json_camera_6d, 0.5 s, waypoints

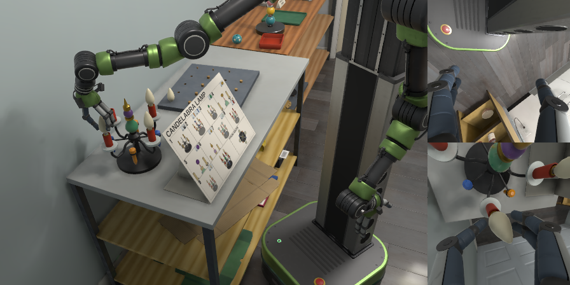R -391 -59 1393, 32 80 51, 87 -3 -49, 41, tips 0 -29 145, 12 28 147, -12 29 147. L 580 276 1425, 40 57 72, 75 -66 10, 126, tips 0 75 145, 12 -74 147, -12 -74 147. Base. Camera 1810, -7 -78 -62
{"right": {"position": [-0.391, -0.059, 1.393], "rotation": [0.377, -0.602, 0.704, 0.869, -0.034, -0.494], "gripper": 0.041, "thumb": [0.000, -0.029, 0.145], "index": [0.012, 0.028, 0.147], "middle": [-0.012, 0.029, 0.147]}, "left": {"position": [0.580, 0.276, 1.425], "rotation": [-0.532, -0.497, 0.685, 0.747, -0.656, 0.104], "gripper": 0.126, "thumb": [0.000, 0.075, 0.145], "index": [0.012, -0.074, 0.147], "middle": [-0.012, -0.074, 0.147]}, "base": [0.000, 0.000, 0.000]}

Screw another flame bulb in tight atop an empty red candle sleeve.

{"right": {"position": [-0.393, -0.059, 1.394], "rotation": [-0.030, -0.620, 0.784, 0.943, -0.277, -0.183], "gripper": 0.040, "thumb": [0.000, -0.029, 0.145], "index": [0.012, 0.028, 0.147], "middle": [-0.012, 0.030, 0.147]}, "left": {"position": [0.580, 0.275, 1.426], "rotation": [-0.532, -0.497, 0.685, 0.747, -0.656, 0.104], "gripper": 0.126, "thumb": [0.000, 0.075, 0.145], "index": [0.012, -0.074, 0.147], "middle": [-0.012, -0.074, 0.147]}, "base": [0.000, 0.000, 0.000]}
